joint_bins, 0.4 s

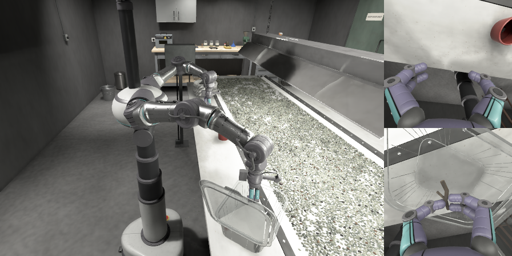R joints 116 32 -24 40 9 -70 60, 378 -464 1015, 2 -2 -100, -19 -98 1, 3, tips 0 -9 83, 8 6 84, -8 6 84. L joints 120 51 61 107 106 80 -35, 332 204 1035, 0 0 -100, 9 -100 0, 55, tips 0 34 87, 8 -33 89, -8 -32 88. Torso joints 384. Camera 172 -917 1492, 6 88 -46, 100 -6 1

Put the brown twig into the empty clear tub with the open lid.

113 131 134 129 132 142 126 0 128 128 128 128 128 128 128 128 128 128 128 128 128 128 128 128 167 128 128 128 128 128 128 128 128 128 128
